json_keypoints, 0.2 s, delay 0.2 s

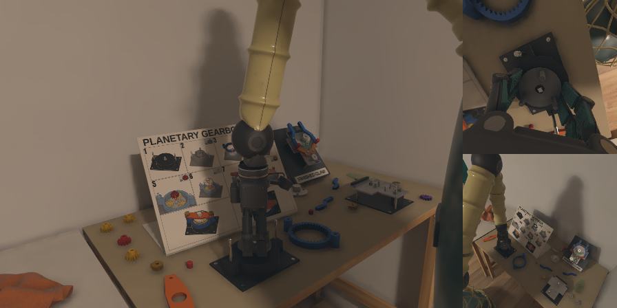R 535 -171 60, 0 -1 -100, -52 85 0, 74. Base. Camera 198 386 431, 56 -79 -26, -82 -57 -3
{"arm": {"points": [534.9, -170.8, 179.9, 559.5, -211.5, 60.1, 510.4, -131.4, 59.7]}, "base": [0.0, 0.0, 0.000]}

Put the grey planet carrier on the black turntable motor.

{"arm": {"points": [535.0, -171.1, 169.1, 557.1, -207.7, 49.3, 513.0, -135.9, 48.9]}}
